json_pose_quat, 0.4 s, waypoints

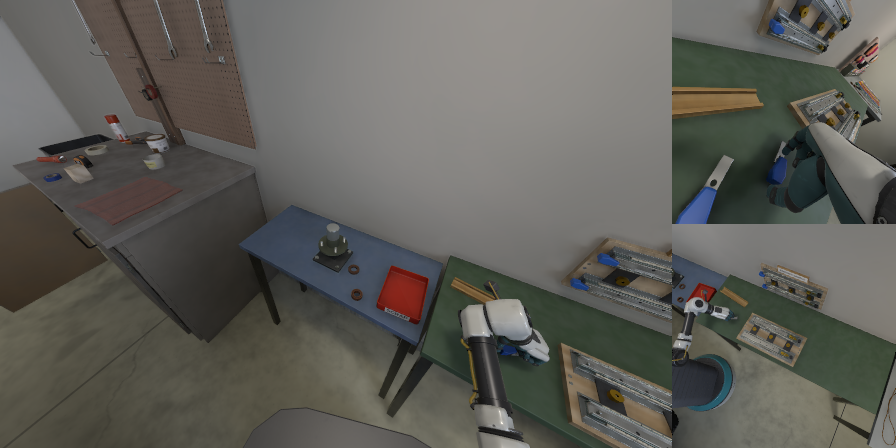R 427 -411 25, 0 0 -100, 14 -99 0, 31, tips 15 15 124, 15 79 126, 6 43 74, -10 40 66, -21 39 59. Base. Camera 75 13 698, 75 16 -64, 20 -98 0
{"arm": {"position": [0.427, -0.411, 0.025], "rotation": [0.000, -0.998, -0.070, -0.001], "gripper": 0.031, "thumb": [0.015, 0.015, 0.124], "index": [0.015, 0.079, 0.126], "middle": [0.006, 0.043, 0.074], "ring": [-0.010, 0.040, 0.066], "little": [-0.021, 0.039, 0.059]}, "base": [0.000, 0.000, 0.000]}

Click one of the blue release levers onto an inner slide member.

{"arm": {"gripper": 0.018, "thumb": [0.016, 0.024, 0.124], "index": [0.015, 0.068, 0.126], "ring": [-0.010, 0.041, 0.066]}}
